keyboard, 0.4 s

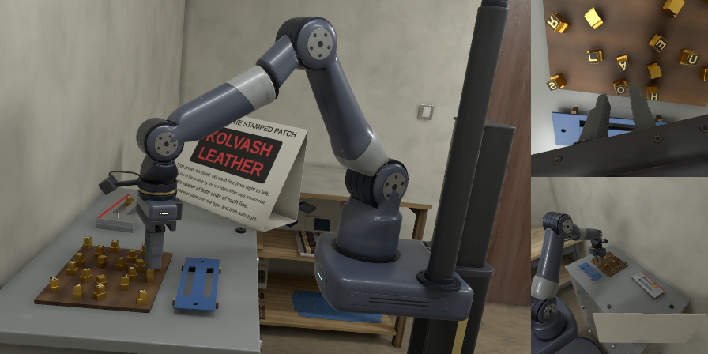R -169 375 820, 0 100 -1, -44 0 90, 27. Base. Camera 1379, 3 23 97, 99 -11 0

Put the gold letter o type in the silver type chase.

> w2
